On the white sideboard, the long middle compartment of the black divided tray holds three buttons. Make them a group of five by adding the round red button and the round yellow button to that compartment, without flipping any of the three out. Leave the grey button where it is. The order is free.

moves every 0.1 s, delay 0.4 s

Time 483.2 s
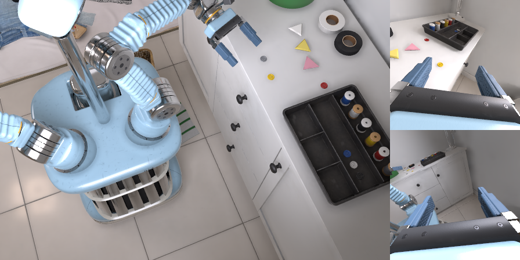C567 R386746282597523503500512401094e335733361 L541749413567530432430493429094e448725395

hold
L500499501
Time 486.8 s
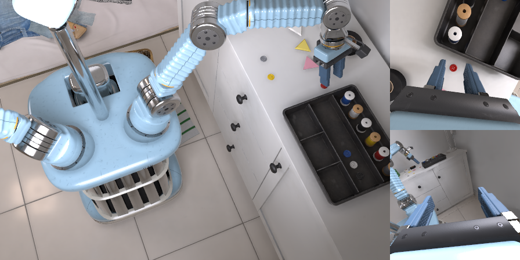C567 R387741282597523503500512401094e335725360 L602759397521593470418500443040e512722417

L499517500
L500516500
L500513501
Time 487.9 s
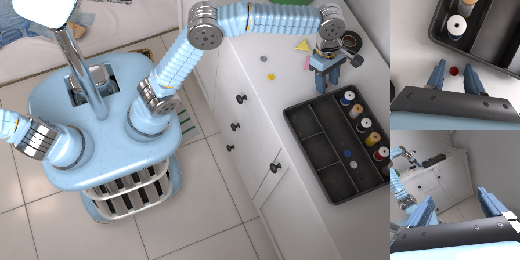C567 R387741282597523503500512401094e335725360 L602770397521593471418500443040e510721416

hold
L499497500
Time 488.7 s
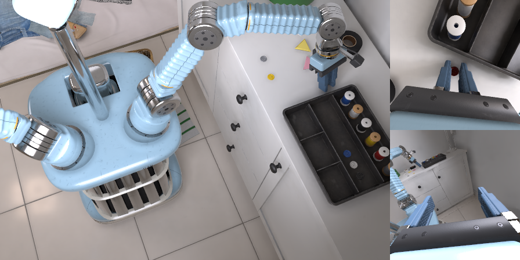C567 R387741282597523503500513401094e335725360 L602769397521593471418500443020e510721416

L499484500
hold
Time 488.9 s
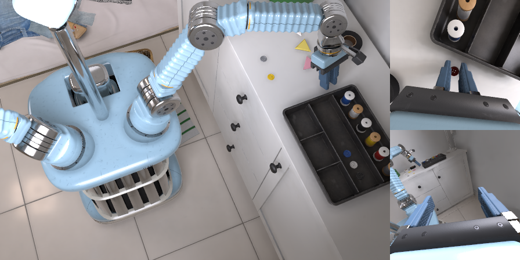C567 R387741282597523503500512401094e335725360 L602765397521593471418500443020e511721416

hold
hold
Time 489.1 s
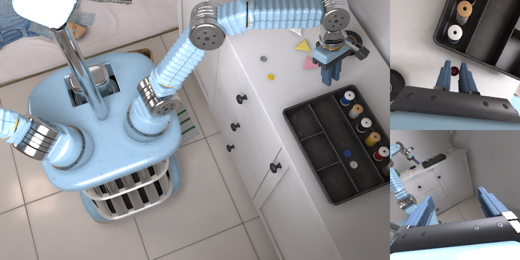C567 R387741282597523503500512401094e335725360 L602759397521593471418500443020e512722417

L501496490
L503494477
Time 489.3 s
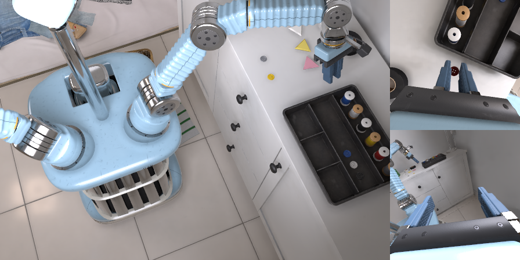C567 R387741282597523503500513401094e335725360 L602757397521593471418500443020e513722417

L505493463499501499500
L506493452
L507495446499502499500
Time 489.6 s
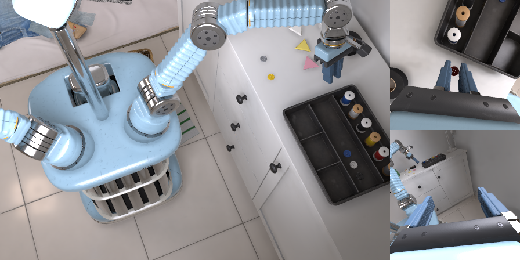C567 R387741282597523503500513401094e335725360 L602757397521593471418500443020e513723417

L507497445499502499500e526516490
L507499445498502499500e527517486
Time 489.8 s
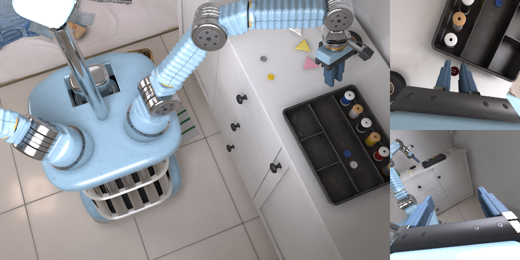C567 R387740282597523503500512401094e335725360 L603756392520593471418500443020e514723417

L507502447
L505507456499501499500
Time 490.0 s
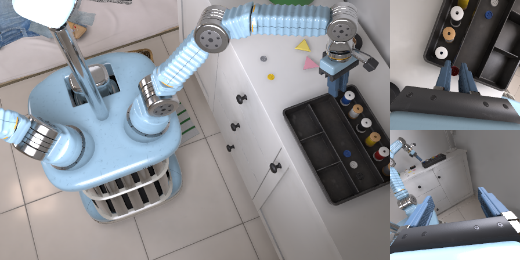C567 R387740282597523503500512401094e335725360 L604755382521593470418500443020e517725415

L504512469499501499500
L502517484499501499500
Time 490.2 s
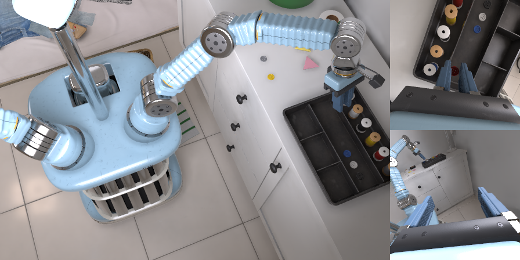C567 R387741282597523503500513401094e335725360 L605755370520593469417500445020e523728413

L500521495
L499519501
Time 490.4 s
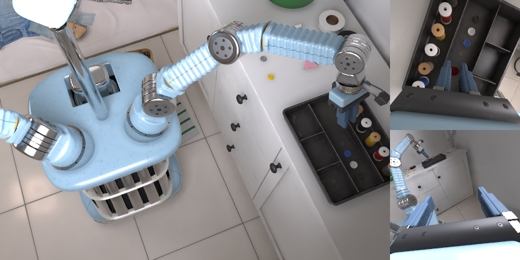C567 R387740282597523503500512401094e335725360 L607755359520593468416500446020e529732409

L499514502
L500509501
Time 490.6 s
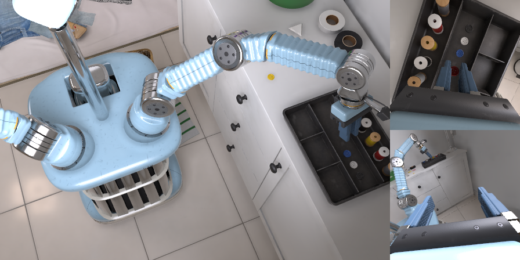C567 R387741282597523503500512401094e335725361 L608758352521592468416500446020e531734406

L500505501500500500510
L500502501500500500508
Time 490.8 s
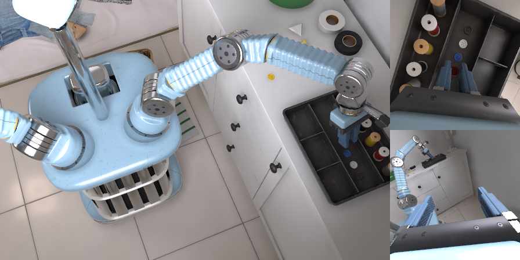C567 R387740282597523503500512401094e335725361 L608763350521592468416500446020e530733407

L499500501
hold
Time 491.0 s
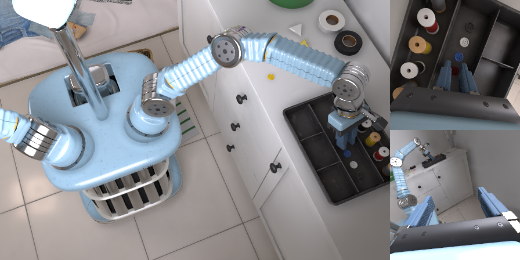C567 R387740282597523503500512401094e335725361 L608767350521592467416500446020e529733408

hold
hold
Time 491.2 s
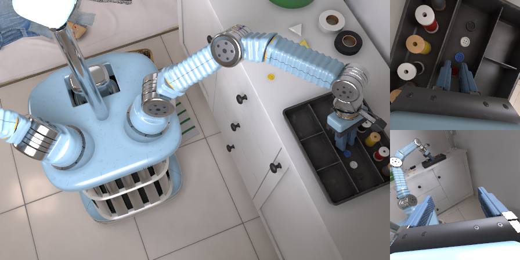C567 R387740282597523503500512401094e335725361 L608768350521592467416500446027e529732409

L499491501
L499484501
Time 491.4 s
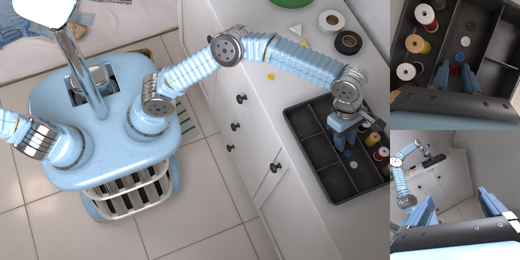C567 R387740282597523503500512401094e335725361 L608769350521592467416500446028e529732409

L497477503
L494474506500498500512
L487478516500495500500
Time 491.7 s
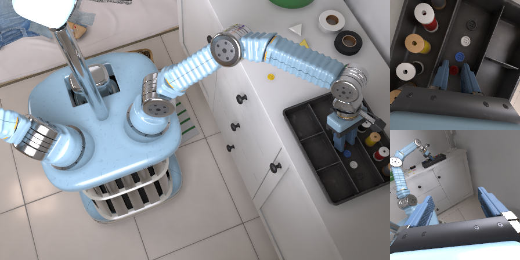C567 R387740282597523503500512401094e335725360 L608769350521592467416500446028e529732409

L479486526500491501500
L471491536501487501500
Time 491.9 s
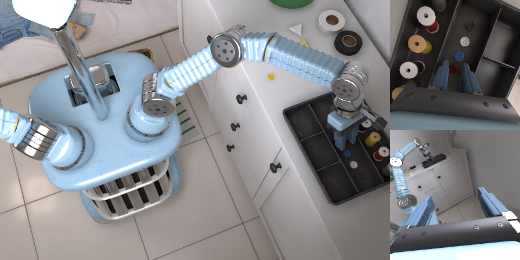C567 R387740282597523503500512401094e335725361 L608766350521592467416500446028e529733408

L467494541501483501500
L466497541501482502500
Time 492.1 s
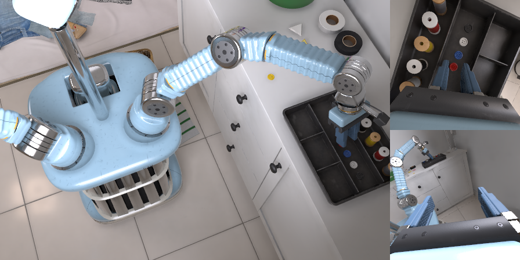C567 R387740282597523503500512401094e335725361 L607760351521592468416500445028e529732407

L467498541501481502500e444479490
L468499541501481502500
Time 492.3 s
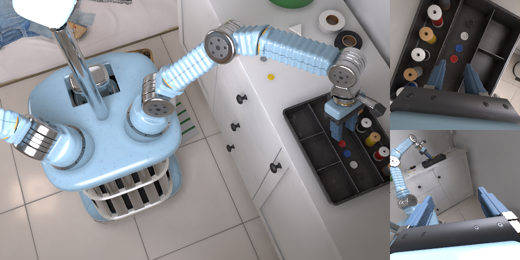C567 R387740282597523503500512401094e335725361 L603758356523592469420500440040e522727410

L468499541501481502500
L467500542501481502500
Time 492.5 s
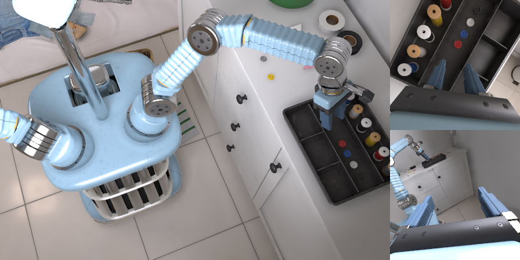C567 R387740282597523503500512401094e335725361 L596757365526593473427500431040e510720412

L466501542502481502500
L465503543502482502500
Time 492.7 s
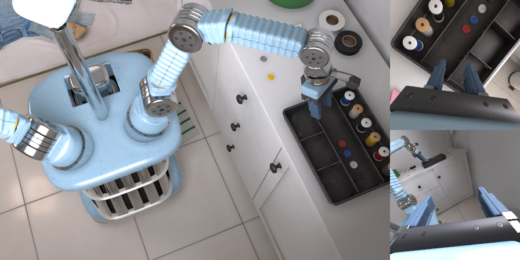C567 R387741282597523503500512401094e335725360 L589757374529593477438499422040e497716410

L467504541501484502500
L473504534501488502500e476502484
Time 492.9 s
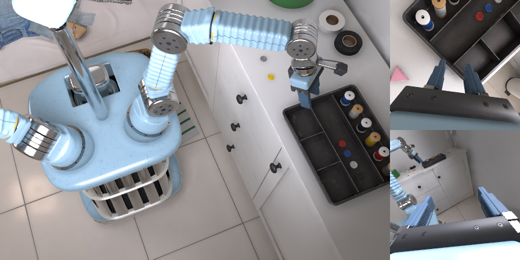C567 R387741282597523503500513401094e335725360 L583757382531593481450499414040e487713407

L481504524501493501500e486502482
L491502513501497501500e494501488
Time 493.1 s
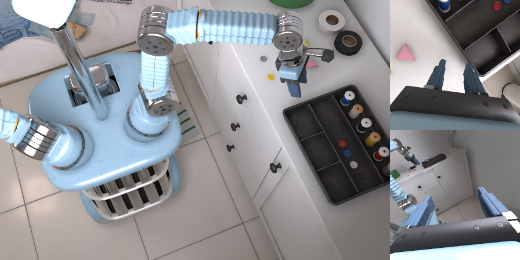C567 R387741282597523503500513401094e335725360 L576757391532594486462499407040e478712405

hold
hold
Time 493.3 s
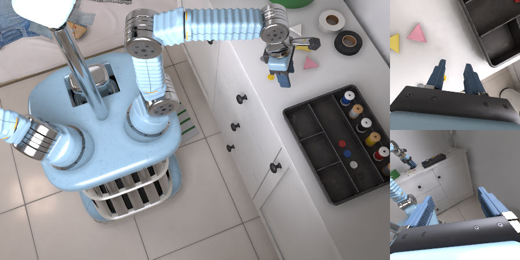C567 R387741282597523503500513401094e335725360 L569758399533594490474499403040e470712402

hold
hold
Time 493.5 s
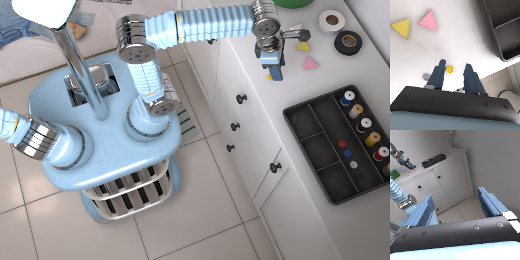C567 R387741282597523503500513401094e335725360 L564759405533594493480500402040e466713398

hold
hold
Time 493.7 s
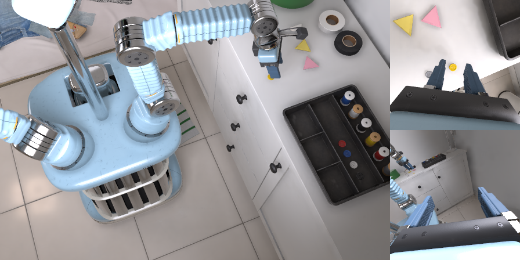C567 R387741282597523503500512401094e335725360 L563759406533594493480500402040e466713397

L501500501
hold
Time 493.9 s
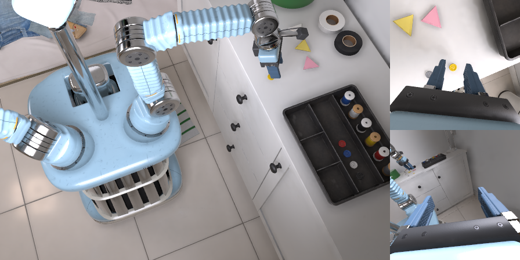C567 R387741282597523503500513401094e335725360 L564759406532594494480500402040e466713397

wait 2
L500506501
L500514501
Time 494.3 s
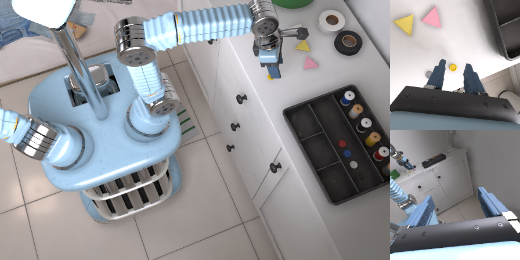C567 R387741282597523503500513401094e335725360 L564760406532594494480500402040e466713397

L500518501
L500517501
L500513501
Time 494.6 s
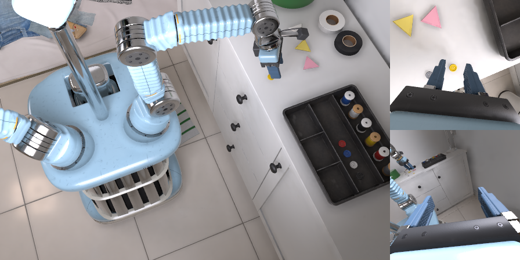C567 R387741282597523503500513401094e335725360 L564760406532594494480500402040e466713397

L500509501
L500506501
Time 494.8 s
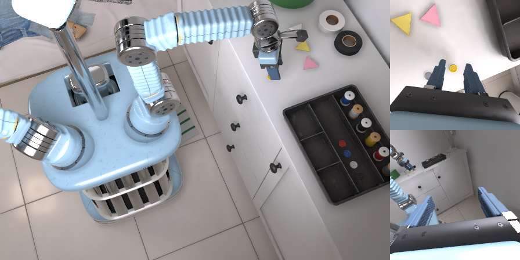C567 R387741282597523503500513401094e335725360 L564763406532594494480500402040e466713397

L500504501
hold
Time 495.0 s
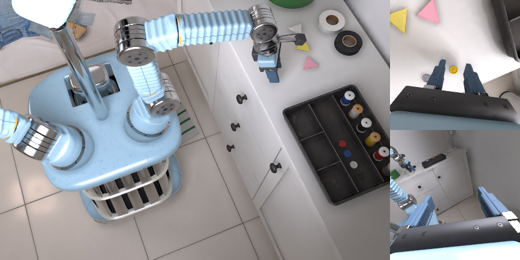C567 R387741282597523503500513401094e335725360 L564767406532594494480500402040e466713397

hold
L500499501500500500460
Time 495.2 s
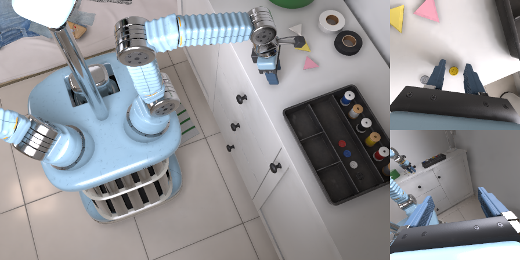C567 R387741282597523503500513401094e335725360 L564769406532594494480500402040e466713397

hold
hold
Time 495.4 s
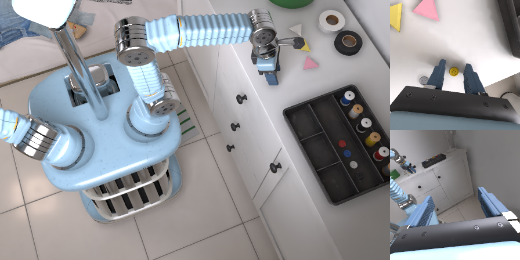C567 R387741282597523503500513401094e335725360 L564770406532594494480500402040e466713398

hold
hold
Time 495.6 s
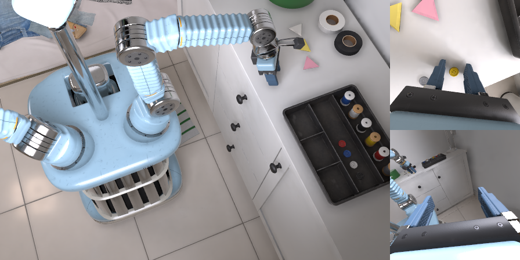C567 R387741282597523503500513401094e335725360 L564770406532594494480500402040e466713398

hold
hold
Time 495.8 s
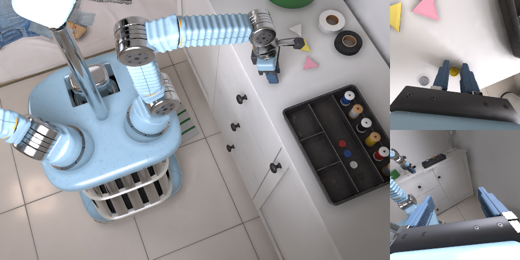C567 R387741282597523503500513401094e335725360 L564770406532594494480500402022e466713398

L500495501
L500490501
L500482501
L500476501
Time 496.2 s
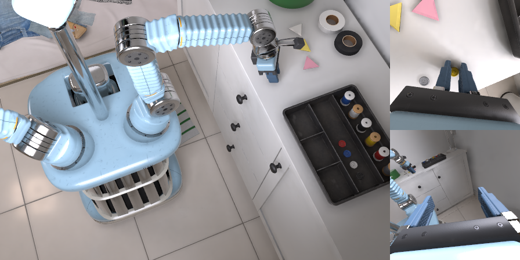C567 R387741282597523503500513401094e335725360 L564770406532594494480500402020e466713397

L500473501
L500476501
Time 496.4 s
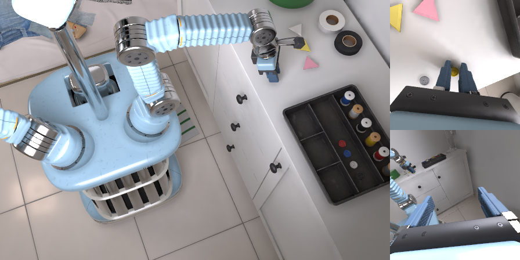C567 R387741282597523503500513401094e335725360 L564769406532594494480500402020e466713398

L500486500
L500495500
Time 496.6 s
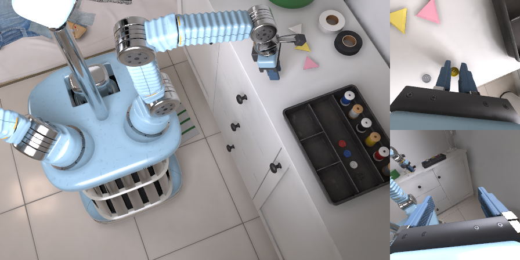C567 R387741282597523503500513401094e335725360 L564765406532594494480500402020e466713397

hold
hold
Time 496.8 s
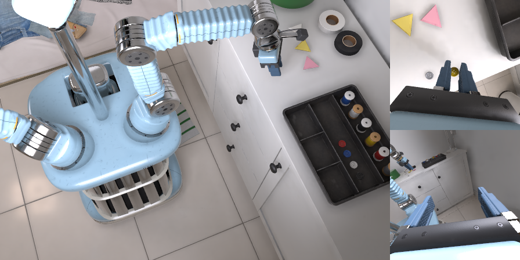C567 R387741282597523503500513401094e335725360 L564759406532594494480500402020e466713398

L507499494499502500500
L514499485499505500500
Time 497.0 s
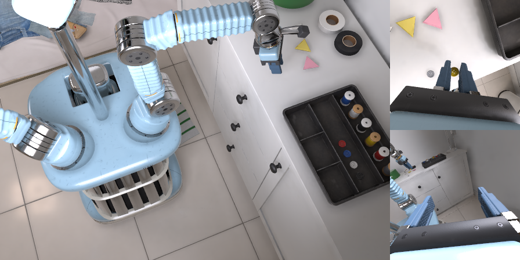C567 R387741282597523503500513401094e335725360 L564757406532594494480500402020e467713398

L523499475500509499500
L530499468500512498500
L533499464499515498500
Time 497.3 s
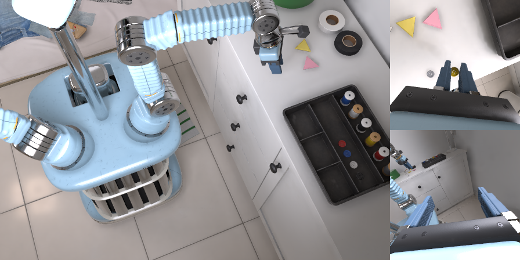C567 R387741282597523503500513401094e335725360 L564757406532594494480500402020e467713398

L534499463498517499500
L533498463498518499500
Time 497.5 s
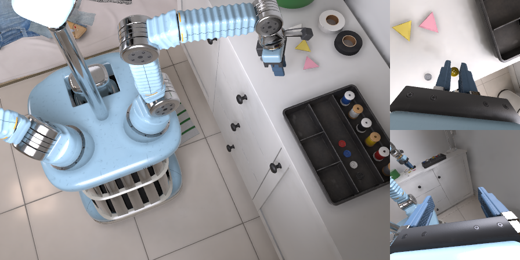C567 R387741282597523503500513401094e335725360 L566757403532594492477500403020e469712399

L532499464499518498500
L532499464499519497500
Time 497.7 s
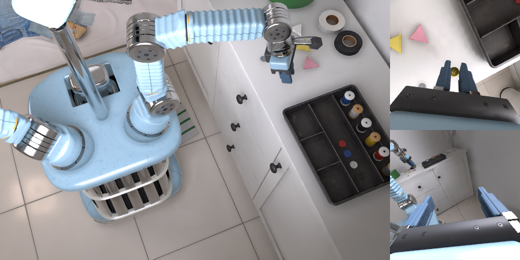C567 R387741282597523503500513401094e335725360 L572757396532594490469500405020e475712401

L532499463498518498500
L532500464498516499500
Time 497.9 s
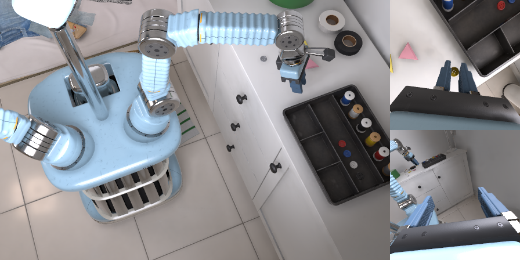C567 R387741282597523503500513401094e335725360 L580757388531594485458500409020e483713404

L531502466499515498500
L526504471499512498500
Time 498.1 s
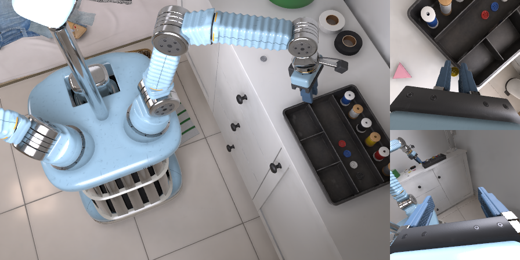C567 R387741282597523503500513401094e335725360 L586757380529594481446500416020e492714407

L520507477499508499500
L511513488499504499500
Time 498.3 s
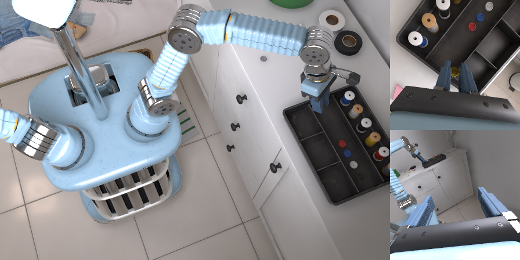C567 R387741282597523503500513401094e335725360 L593757372527593477435500424020e503717411

L504518496
L500516500
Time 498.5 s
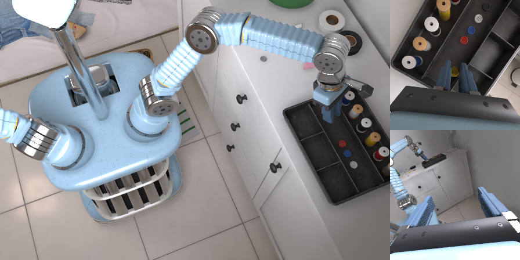C567 R387741282597523503500513401094e335725360 L600758365525593473427500431020e514723413

L499513501
L499508501
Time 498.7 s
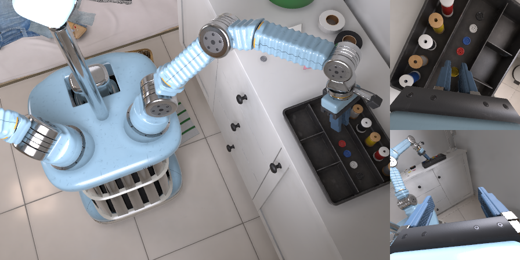C567 R387740282597523503500513401094e335725360 L604760360523593471423500436020e522728412

L499504501500500500510
L500501501500500500508
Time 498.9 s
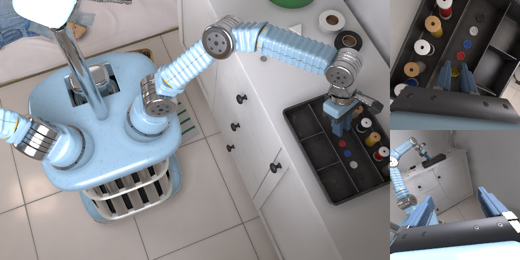C567 R387740282597523503500512401094e335725361 L605764359524593470422500437020e523728413

hold
hold
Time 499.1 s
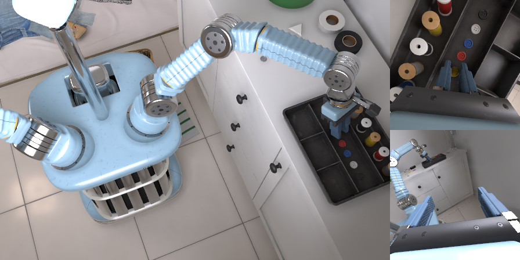C567 R387740282597523503500512401094e335725361 L605767359524592470422500437020e522727413

L499498500
hold
